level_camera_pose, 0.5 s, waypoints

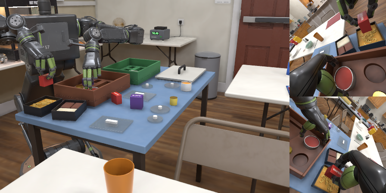R -400 279 1034, -1 100 0, 90 1 -44, 21, tips 16 30 124, 24 66 125, 6 66 125, -10 43 56, -22 42 51. L -243 341 1115, 2 100 0, -6 1 100, 81, tips 15 2 124, 24 -95 125, 6 -95 125, -10 -41 61, -21 -39 56. Base. Camera 417, 0 34 94, 100 1 0
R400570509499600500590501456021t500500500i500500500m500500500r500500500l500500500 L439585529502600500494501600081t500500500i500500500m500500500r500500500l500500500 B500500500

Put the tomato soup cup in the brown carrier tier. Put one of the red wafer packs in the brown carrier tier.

R402567512499600500590501456006t502523492i498488496m499486494l501500500 L459574534501600500476500597081r500500504l501500503
